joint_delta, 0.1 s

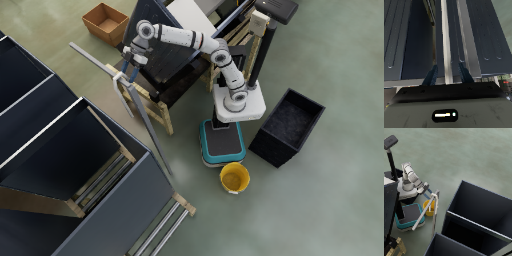R joints 89 18 50 32 75 -41, 185 -609 1577, 52 -54 -67, 72 70 0, 51. Torso joints 615. Camera 862 -359 2382, -43 2 -90, 11 99 -3

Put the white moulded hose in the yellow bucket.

R494506499497492502460
